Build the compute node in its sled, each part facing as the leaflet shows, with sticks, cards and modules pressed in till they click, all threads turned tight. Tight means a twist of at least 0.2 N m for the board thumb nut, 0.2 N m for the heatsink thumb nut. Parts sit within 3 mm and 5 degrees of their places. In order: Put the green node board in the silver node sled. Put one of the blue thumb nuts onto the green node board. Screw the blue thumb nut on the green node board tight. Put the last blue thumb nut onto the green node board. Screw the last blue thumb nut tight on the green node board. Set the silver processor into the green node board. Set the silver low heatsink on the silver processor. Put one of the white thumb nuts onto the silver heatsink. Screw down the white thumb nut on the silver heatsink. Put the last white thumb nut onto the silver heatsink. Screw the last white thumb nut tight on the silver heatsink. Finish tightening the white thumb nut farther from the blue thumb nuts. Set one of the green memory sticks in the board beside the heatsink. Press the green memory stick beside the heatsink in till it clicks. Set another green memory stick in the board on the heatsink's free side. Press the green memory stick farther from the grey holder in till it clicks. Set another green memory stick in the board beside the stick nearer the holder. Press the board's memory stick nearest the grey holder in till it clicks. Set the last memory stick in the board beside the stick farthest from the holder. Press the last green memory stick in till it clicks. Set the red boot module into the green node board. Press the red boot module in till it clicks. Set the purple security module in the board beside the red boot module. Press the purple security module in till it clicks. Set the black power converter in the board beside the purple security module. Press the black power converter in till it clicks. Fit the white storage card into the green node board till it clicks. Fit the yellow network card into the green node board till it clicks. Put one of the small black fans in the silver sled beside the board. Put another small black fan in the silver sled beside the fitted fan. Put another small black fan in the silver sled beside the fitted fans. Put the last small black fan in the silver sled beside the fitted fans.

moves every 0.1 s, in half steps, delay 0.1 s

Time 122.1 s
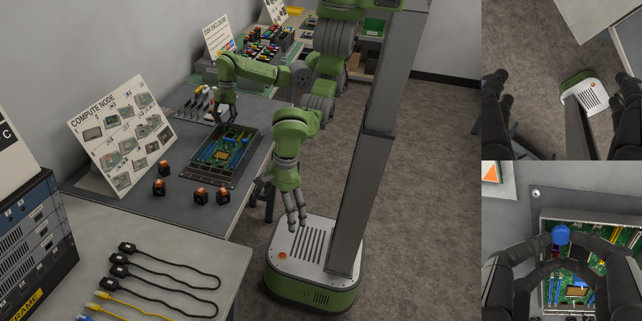C535 R489697607497598481598499480019t517481646i518517645m482506642r482494642e567648627 L531667444500600500442500582126t518574647i518426647m482426647r482574647e561629510

Rt501516494i500477490m500488494r500512494
R500500500500516502500i499476489m500487493r500513493
R498500502500538502500t501517493i499474489m500486493r500514493
R498500502500540500500t501518492i499473488m500485492r500515492
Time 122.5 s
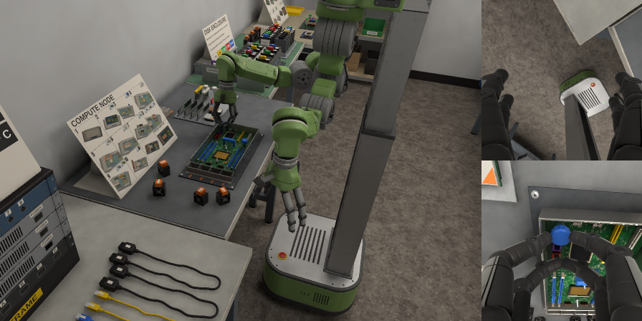C535 R489697607495598481596500473019t517482646i518516645m482505642r482494642e568648627 L531667444500600500442500581126t518574647i518426647m482426647r482574647e561629510

R498500500500524500500t502519492i499472487m500484491r500516491
Rt502521491i499472486m500483490r500517490
Ri499470486m500482490r500518490
Rt500521490i499469485m500481489r500519489
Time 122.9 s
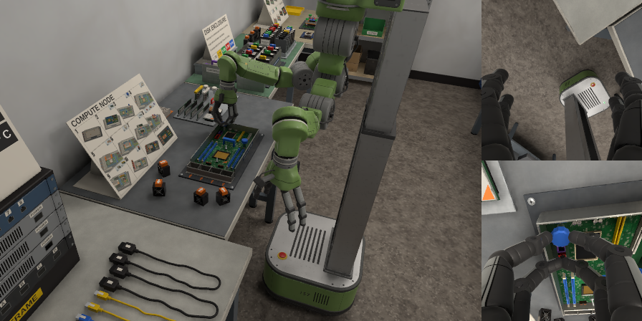C535 R489697608492598482592500460018t518482646i518516645m482505642r482495642e569649627 L531667444500600500442500582126t518574647i518426647m482426647r482574647e561629510

R498500498498514502500t500522490i499468484m500480488r500520489
R496500499498536502500t500523489i499467483m500479487r500521488
R496500499500540500500i499466482m500478487r500522487
R496500497500524500500t501524488i499466481m500477485r500523486
